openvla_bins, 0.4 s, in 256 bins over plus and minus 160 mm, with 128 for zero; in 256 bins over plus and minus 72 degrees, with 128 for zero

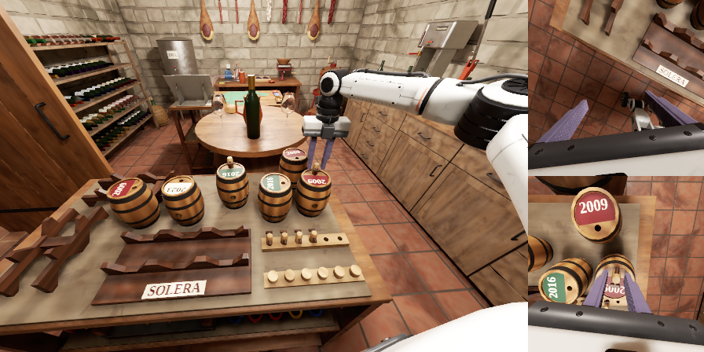R 183 -38 615, 0 78 63, 100 5 -6, 35. L -450 211 199, 0 78 63, 77 -40 49, 128. Base. Head -19 39. Camera 560, 0 -78 -63

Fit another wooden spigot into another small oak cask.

126 114 91 130 127 127 71 128 128 128 128 128 128 255 128 128 128 128 128
